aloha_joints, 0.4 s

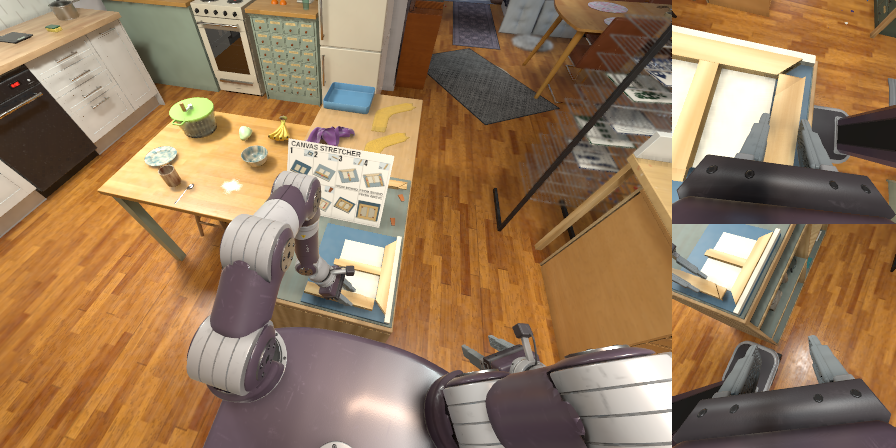R joints 70 22 43 129 101 35 -26, 235 -301 214, 50 28 -82, 50 -86 1, 66. L joints -2 58 35 95 103 36 -15, 344 50 68, -1 -58 -82, -100 2 0, 40. Torso joints 882. Base. Camera 13 15 929, 57 14 -81, 23 -97 0
[-0.031, 1.019, 0.620, 1.652, 1.789, 0.634, -0.261, 0.42, 1.225, 0.379, 0.756, 2.256, 1.765, 0.613, -0.457, 0.71, 0.882, 0.000, 0.000, 0.000]

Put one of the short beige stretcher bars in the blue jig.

[-0.042, 1.088, 0.627, 1.583, 1.814, 0.642, -0.264, 0.31, 1.226, 0.380, 0.755, 2.256, 1.764, 0.613, -0.457, 0.71, 0.882, 0.000, 0.000, 0.000]
